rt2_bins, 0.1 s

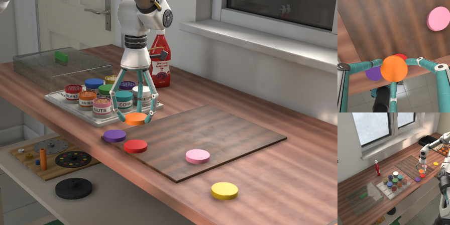R 161 -593 1031, 0 -1 -100, -100 5 0, 61, tips 0 -36 199, 32 19 200, -33 18 199. Base. Camera -1226 -797 1603, 93 7 -37, 9 -100 2

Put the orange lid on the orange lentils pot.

0 143 141 128 129 128 132 187 128 128 128 128 128 128 128 128 128 128 128 128
